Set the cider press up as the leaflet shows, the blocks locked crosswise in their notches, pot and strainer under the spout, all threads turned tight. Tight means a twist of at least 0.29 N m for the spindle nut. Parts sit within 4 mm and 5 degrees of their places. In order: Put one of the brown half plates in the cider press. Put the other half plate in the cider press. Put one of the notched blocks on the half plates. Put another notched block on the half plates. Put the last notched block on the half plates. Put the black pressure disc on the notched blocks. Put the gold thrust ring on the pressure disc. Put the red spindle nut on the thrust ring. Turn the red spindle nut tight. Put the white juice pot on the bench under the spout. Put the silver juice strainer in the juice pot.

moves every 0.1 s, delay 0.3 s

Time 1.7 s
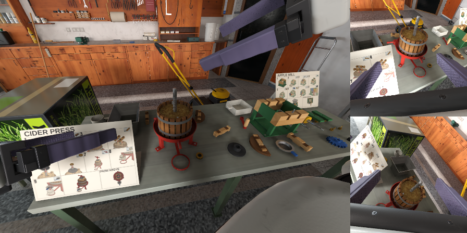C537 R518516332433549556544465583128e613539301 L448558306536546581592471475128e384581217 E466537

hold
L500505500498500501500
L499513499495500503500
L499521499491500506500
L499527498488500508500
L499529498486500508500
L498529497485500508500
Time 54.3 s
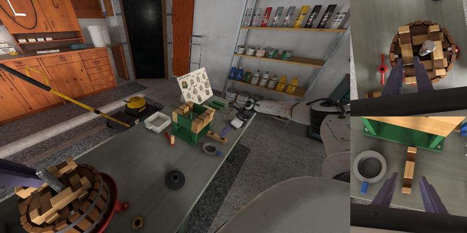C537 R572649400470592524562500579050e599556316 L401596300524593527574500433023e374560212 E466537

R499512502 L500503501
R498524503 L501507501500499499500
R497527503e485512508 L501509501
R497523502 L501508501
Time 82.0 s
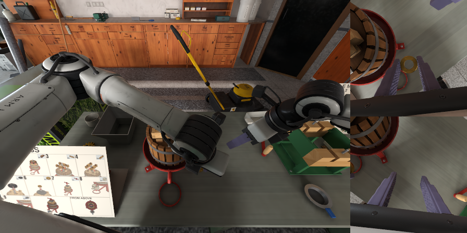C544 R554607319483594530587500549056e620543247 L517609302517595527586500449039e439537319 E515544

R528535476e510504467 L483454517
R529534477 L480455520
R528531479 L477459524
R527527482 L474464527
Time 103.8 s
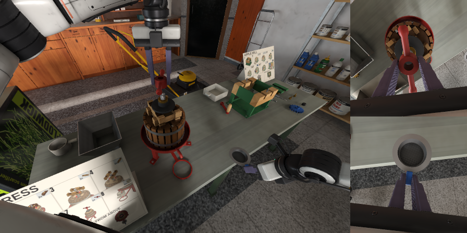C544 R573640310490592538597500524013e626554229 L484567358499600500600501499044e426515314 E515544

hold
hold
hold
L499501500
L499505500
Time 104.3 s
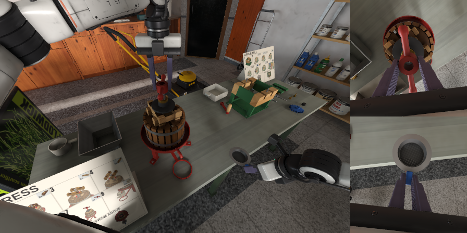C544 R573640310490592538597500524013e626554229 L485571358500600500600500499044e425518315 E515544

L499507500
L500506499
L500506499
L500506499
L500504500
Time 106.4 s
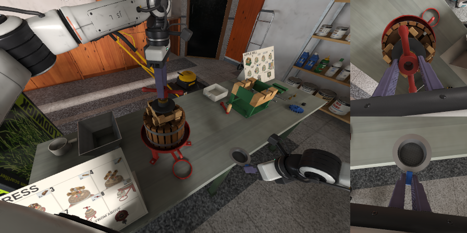C544 R573640310490592538597500524013e626554229 L485577358500600500482500402044e424523316 E515544

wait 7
L500500500500500500512
hold
hold
hold
hold
hold
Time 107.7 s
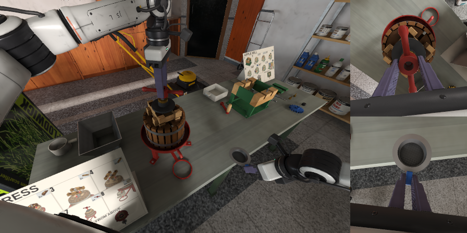C544 R573640310490592538597500524013e626554229 L485577358500600500481500402044e424523316 E515544

L500498500
L500489500
L499482499
L497482495500498500500
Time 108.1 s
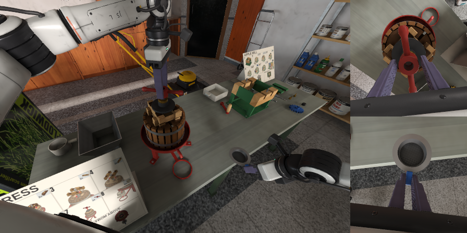C544 R573640310490592538597500524013e626554229 L485576358500600500481500402056e424523316 E515544

L493487490501496500500
L486496482502492499500
L481502476502489499500
L480505475502489499500
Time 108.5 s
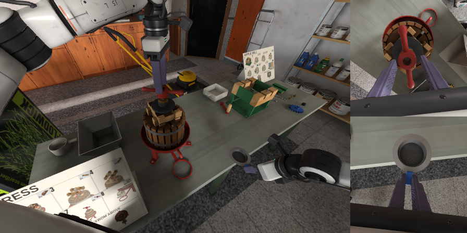C544 R573640310490592538597500524013e626554229 L484570357500600501483501401056e424520315 E515544

L483505478502490499500
L490503487500494499500
hold
hold
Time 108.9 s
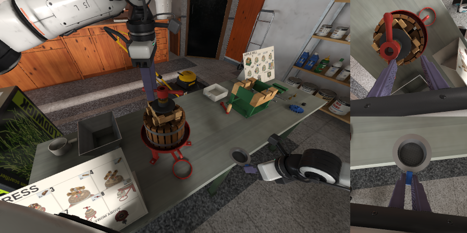C544 R573640310490592538597500524013e626554229 L476571347501600505499505400056e411521312 E515544

hold
L497506505507500498460
L493512512514500495460
L490513521516500493460
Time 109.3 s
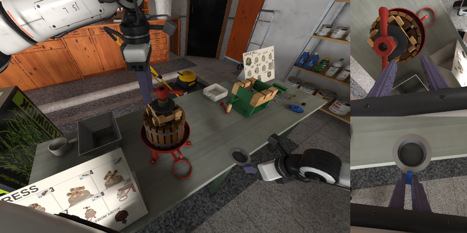C544 R573640310490592538597500524013e626554229 L474571345502600505502505400056e407521311 E515544

L491510530515500493500
L497507539510500496500
L507504544505499498462
L523502541502494497500e529496515
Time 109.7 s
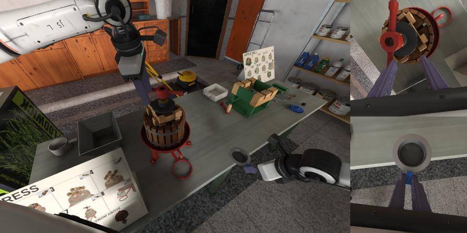C544 R573640310490592538597500524013e626554230 L471575352510596524503524403049e398525308 E515544

L537501532500490496500
L546500516500488496500
L549501497500487496500
L542500476500487496500
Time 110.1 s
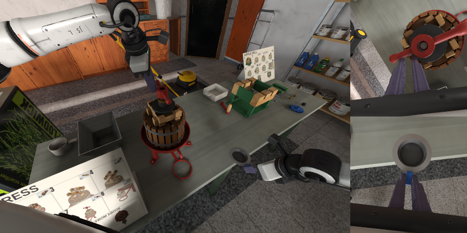C544 R573640310491592538597500524013e626554229 L477577369513594530510529405015e403526310 E515544

L530500461499487495500
L509500453498487495500
L488500453498487495500
L469501463498487495500
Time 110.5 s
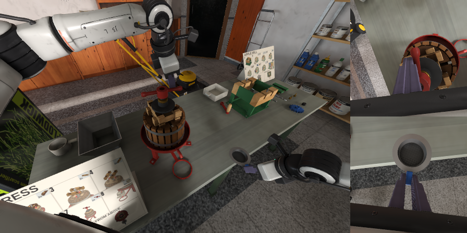C544 R573640310490592538597500524013e625554229 L496577365512594532530527409000e418525315 E515544

L456501478498488496500
L452501498497488496500
L455501518497487496500e469505484
L468501535497487496500
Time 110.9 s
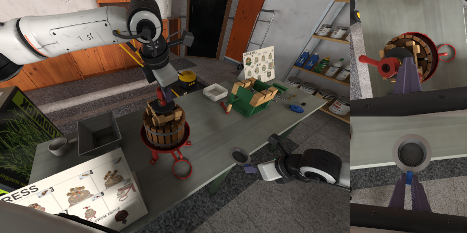C544 R573640310490592538597500524013e626554229 L489577347513594533550522416000e409524312 E515544

L483501547498487497500
L506501547498487497500
L526501541499487496500
L541500526499487496500
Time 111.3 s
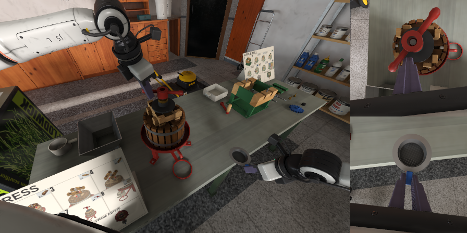C544 R573640310490592538597500524013e626554229 L473578358514594531566515427000e396527306 E515544

L548500507499487496500
L546500485500487496500
L537500468500488496500
L520500456499488495500e499493498
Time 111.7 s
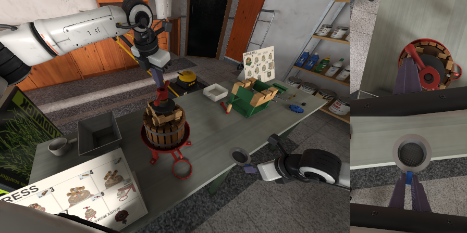C544 R573640310491592538597500524013e626554229 L485578372513594530580508441000e410527313 E515544

L499500452499488495500
L477501458499492497500
L463501469
L454501489
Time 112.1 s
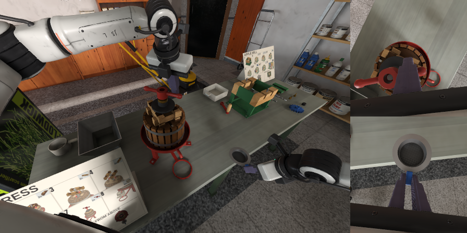C544 R573640310490592538597500524013e625554229 L497578357513594532590502457000e418525315 E515544

L452501509
L461501528
L476501542
L497501548
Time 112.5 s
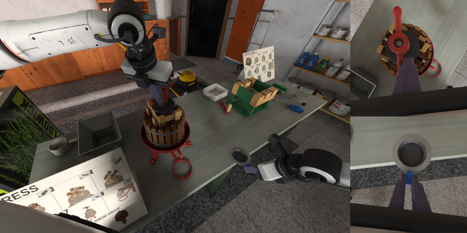C544 R573639310490592538597500524013e626554229 L481578348514594533592500462000e401526309 E515544

L517501545e530496516
L534500533
L545500517
L548500496
